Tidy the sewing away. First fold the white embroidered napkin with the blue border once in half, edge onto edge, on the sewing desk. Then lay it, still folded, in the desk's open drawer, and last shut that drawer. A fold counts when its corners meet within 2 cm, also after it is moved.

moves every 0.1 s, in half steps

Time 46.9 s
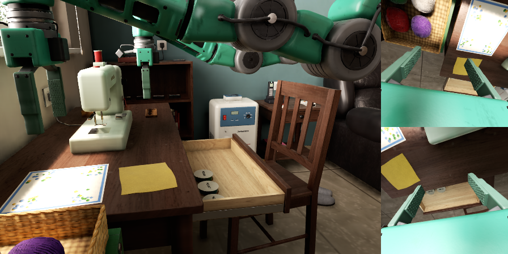C517 R469540471500600500485500599104e553513493 L444533361500600500485500599104e535493374

hold
R500494500 L500494500
R500480500e500480500 L500480500e500482500
R500462500e500464500 L500462500e500464500
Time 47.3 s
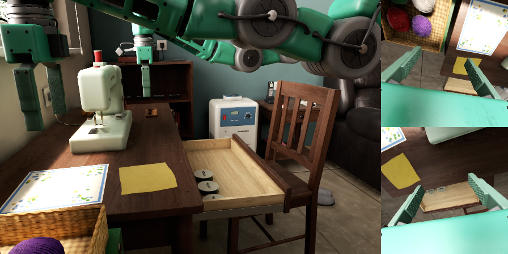C517 R469539471500600500485500599104e553511493 L445532361500600500485500599104e535492374

R500448500e500450500 L500448500e500452500
R500444500e500446500 L500446500e498448499
R500448500e500448500 L500448500e500448500
R500458500e500456500 L500458500e500454500
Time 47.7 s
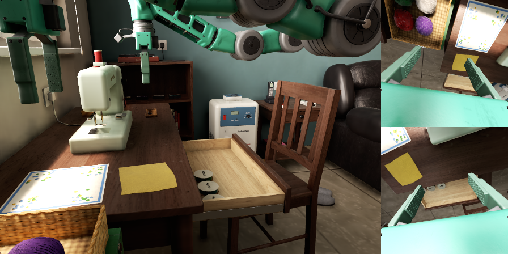C517 R469527471500600500485500599104e553501493 L444520361500600500485500599104e535482374

R500474500e503470500 L500474500e503466500
Re502486501 Le500484500
hold
hold
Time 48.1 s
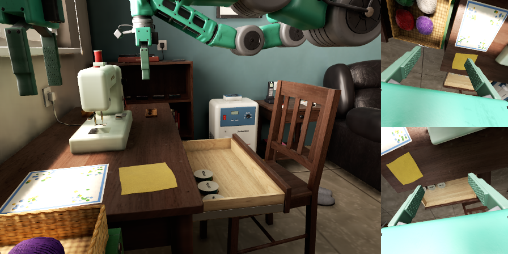C517 R469525471500600500485500599104e553497493 L445518361500600500485500599104e535477374

hold
hold
B501501500
B506509500
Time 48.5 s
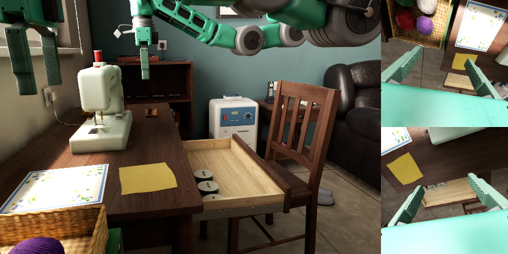C517 R469525471500600500485500599104e553497493 L444518360500600500485500599104e535477374

B515521500
B522531500
B523533501
B517525501
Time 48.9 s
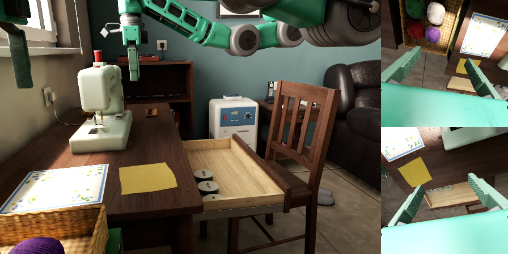C517 R461525457500600500485500599104e548497481 L437518346500600500485500599104e530477362

B508512500
hold
hold
hold
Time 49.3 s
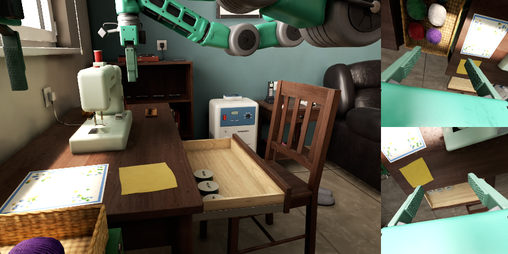C517 R461525456500600500485500599104e546497478 L437518346500600500485500599104e528477358

hold
hold
hold
R508512512500494500500 L509510520500504500500
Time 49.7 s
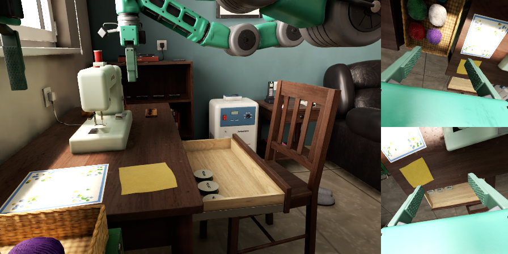C517 R461525456500600500485500599104e546497478 L437518346500600500485500599104e528477359

R517526524500488500500 L520522542500506500500
R527540537500484500500e531536512 L538540571500510500500e519518515
R530544539500482500500 L547548589500514500500
R527546540500480500500 L550552597500516500500
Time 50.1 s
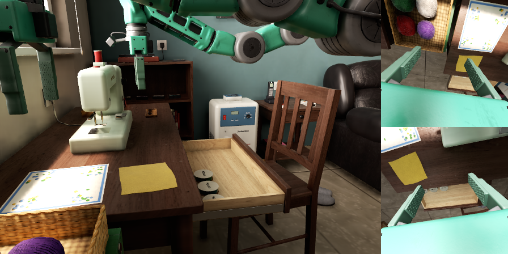C517 R465531462500600500476500597104e551503480 L443525357500600500491500600104e535482363

R528544538500480500500 L552552598500516500500
R530544539500480500500 L552554598500516500500
R527544540500480500500e544516509 L551554600500516500500
R529546541500480500500 L551556600500516500500
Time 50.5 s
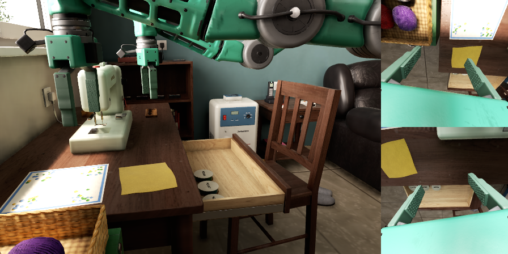C517 R471540469500600500462500593104e559508482 L453535376500600500502500600104e545491370

R527546540500482500500 L551554600501516498500
R527546540500482500500 L551554600501518498500
R528544538501480498500 L551554600501516498500
R527540537500482500500 L551556600500516500500
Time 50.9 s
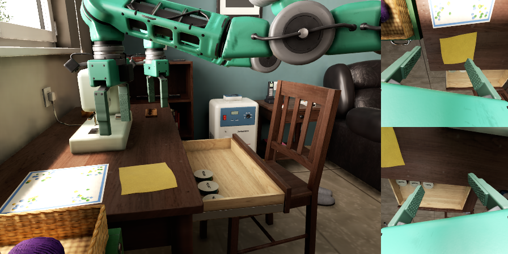C517 R476549477500600500451500587104e567511483 L463546395500600500513500599104e553498374

R522534530500486500500 L551554600502516501500
R513520518502492501500 L550552597500516500500
L546550593501516498500
L537542576500512500500
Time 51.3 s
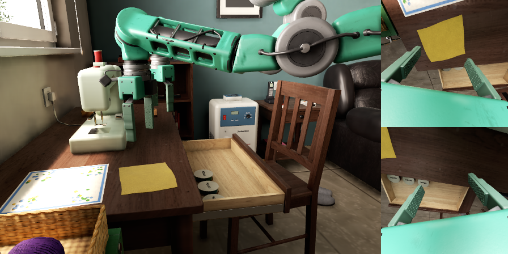C517 R479554481500600500445500583104e571512484 L474557417500600499525500597104e559504378

L529532557502510501500
L516516531
hold
hold
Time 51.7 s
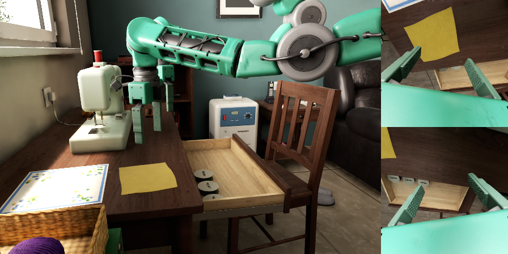C517 R479553481500600500445500583104e571512484 L477560422499600500528500596104e561506379

hold
hold
L499524502501500498484
L493550502501500498460
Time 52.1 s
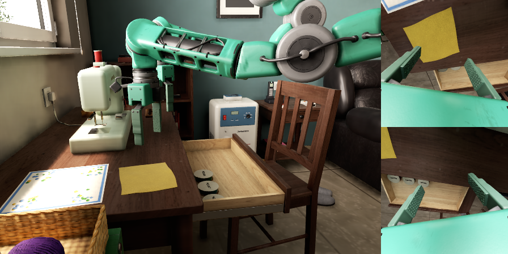C517 R479553481500600500445500583104e571512484 L476563422500600500528500596104e560506379

L490582502498500499460
L487594503500500500460
L489596501
L489582501502500501460e489512504
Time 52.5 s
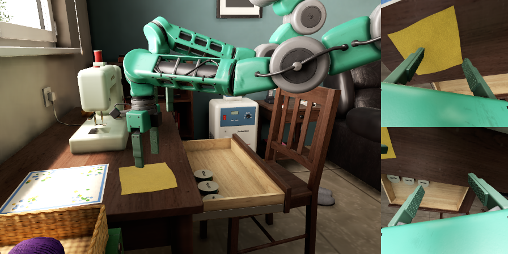C517 R479553481500600500445500583104e571512484 L474578423501600500528500596089e558511380

L492560501502500501460e492504504
L496540502500500500460e496504502
L497528500500500500465
L500520500
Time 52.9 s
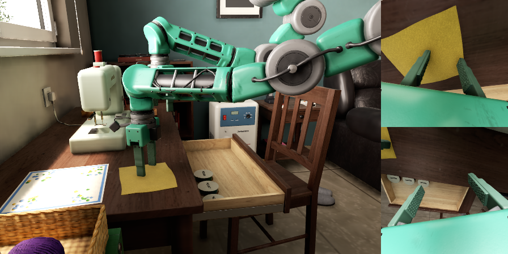C517 R479553481500600500445500583104e571513484 L473588423501600500528500596058e556512381

L500512500
hold
hold
L501502498
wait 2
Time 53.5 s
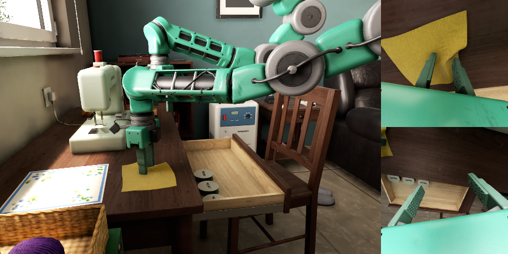C517 R479553481500600500445500583104e571512484 L473589423501600500528499596036e557513381

hold
L501504498
hold
L501506498
hold
L504508488500502500500
L509508469500504500500
L514508447500506500500
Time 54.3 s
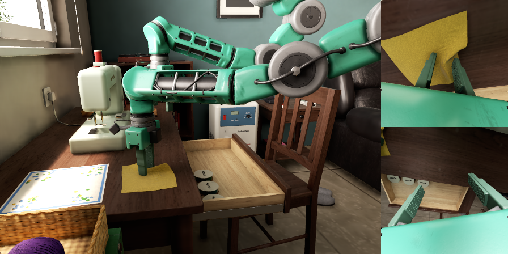C517 R479553481500600500445500583104e571512484 L474589420500600501530499595036e558513380

L520508431498508499500
L522508428498510499500
L522508428498510499500
L522508428498508499500
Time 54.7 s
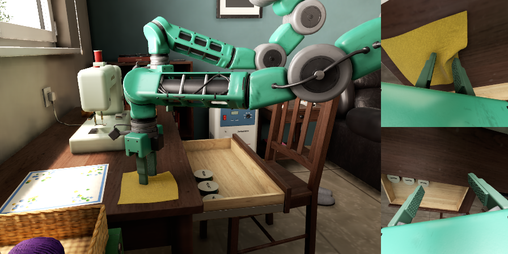C517 R479553481500600500445500583104e571512484 L476589409500600501535499594036e564515375

L523508426498508499500
L522508431498508499500
L520506439498508499500
L515506456498506499500
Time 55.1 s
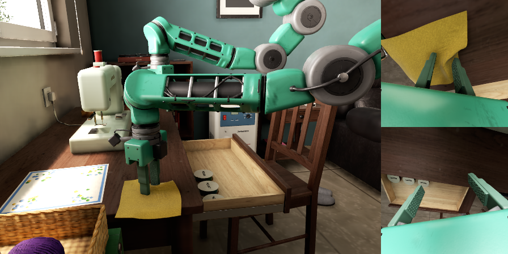C517 R479553481500600500445500583104e571512484 L480589396500600501540499592036e570515371

hold
hold
L503506497
hold
R501500496
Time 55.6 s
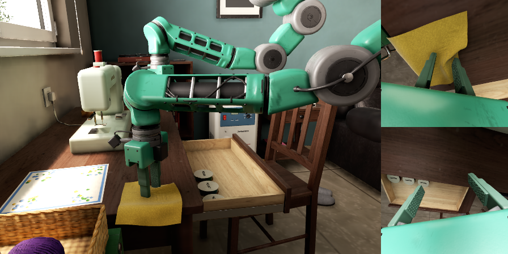C517 R479553481500600500445500583104e571512484 L480589393501600500541499591036e571515370

R496502476
R491506454498498499500
R485508423
R481510403500498500500
